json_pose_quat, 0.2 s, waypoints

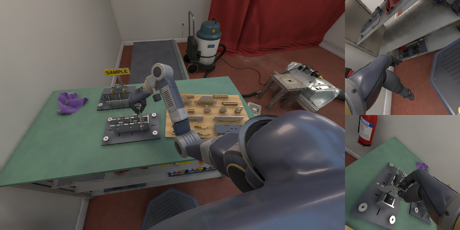R 532 -76 1017, 3 9 -100, 34 93 9, 0, tips 15 39 124, 24 52 125, 6 53 125, -10 42 56, -22 42 51. L 92 271 522, 0 0 -100, -100 0 0, 96, tips 15 12 123, 21 -106 124, 4 -106 125, -13 -107 122, -28 -104 102. Base. Head -28 52. Camera 98 -35 1505, 54 -29 -79, -47 -88 0
{"right": {"position": [0.532, -0.076, 1.017], "rotation": [0.006, 0.175, 0.984, 0.045], "gripper": 0.000, "thumb": [0.015, 0.039, 0.124], "index": [0.024, 0.052, 0.125], "middle": [0.006, 0.053, 0.125], "ring": [-0.010, 0.042, 0.056], "little": [-0.022, 0.042, 0.051]}, "left": {"position": [0.092, 0.271, 0.522], "rotation": [0.001, 0.707, -0.707, 0.000], "gripper": 0.096, "thumb": [0.015, 0.012, 0.123], "index": [0.021, -0.106, 0.124], "middle": [0.004, -0.106, 0.125], "ring": [-0.013, -0.107, 0.122], "little": [-0.028, -0.104, 0.102]}, "base": [0.000, 0.000, 0.000], "head": [-0.489, 0.914]}

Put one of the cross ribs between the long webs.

{"right": {"position": [0.532, -0.075, 1.019], "thumb": [0.018, 0.063, 0.114], "index": [0.020, 0.040, 0.121], "middle": [0.005, 0.044, 0.120], "ring": [-0.010, 0.041, 0.057]}, "left": {"position": [0.092, 0.272, 0.522]}, "head": [-0.487, 0.914]}
